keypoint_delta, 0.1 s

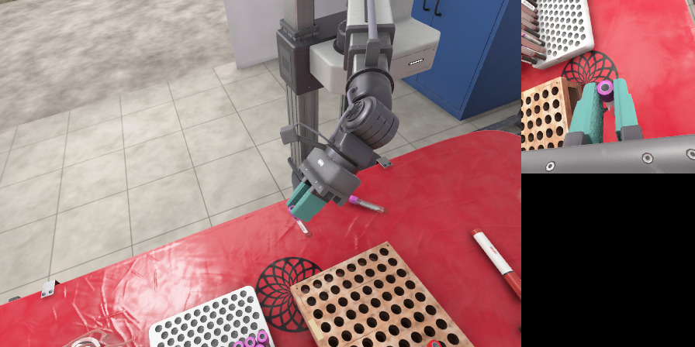R 12 452 335, -67 63 -39, -28 28 92, 15. Camera 561, -9 72 68, 99 13 0

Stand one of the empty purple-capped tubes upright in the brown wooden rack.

R521494476492487498494476470
